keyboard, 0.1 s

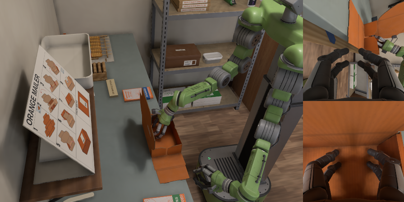R 41 1081 995, -52 85 -10, -21 -1 98, 69, tips 19 -43 147, 18 42 147, -18 43 146, -18 -41 146. L 257 1092 727, -68 40 62, -10 -88 46, 22, tips 19 19 147, 18 -19 147, -18 -19 146, -18 19 147. Base. Camera 1889, 2 66 75, 100 -3 0

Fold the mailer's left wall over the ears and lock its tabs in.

R> ring 0 -1 0 L> f1 ring 0 -1 0
